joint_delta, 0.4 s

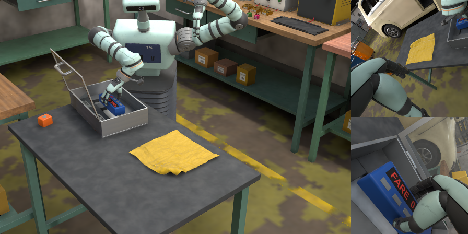R joints 133 23 -110 54 -125 121 -125, 653 -66 913, -19 -15 -97, 63 -77 -1, 45, tips 13 14 104, 18 72 107, 3 72 105. L joints 160 100 -80 114 157 -131 98, 404 289 1165, 0 0 -100, -100 0 0, 81, tips 13 10 103, 18 -89 104, 3 -90 105. Torso joints 103. Base. Camera 2411 353 1865, -86 -7 -50, -8 100 1

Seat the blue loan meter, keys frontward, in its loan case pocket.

R482500503512497484526485t500524494i500489499m501485497 L500500500500500500500500 B500500500
